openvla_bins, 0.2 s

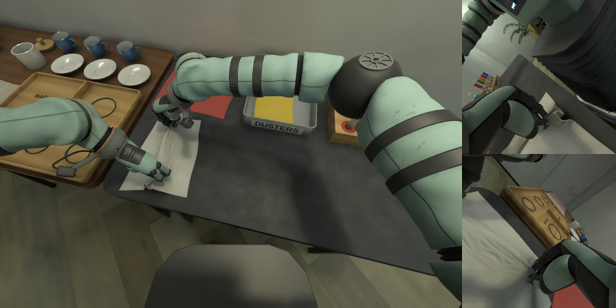R -170 -86 534, -2 44 90, -97 -23 10, 1, tips 13 31 103, 18 45 105, 4 45 105. L -183 54 459, 3 45 89, -97 -22 14, 1, tips 12 -34 103, 18 -47 104, 3 -48 103. Base. Head 0 49. Camera 467, 0 -48 -88

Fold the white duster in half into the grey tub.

128 123 119 128 128 128 0 128 129 128 128 128 128 128 127 128 128 123 119 128 128 128 0 128 128 128 128 128 128 128 129 128 128 128 128 128 128
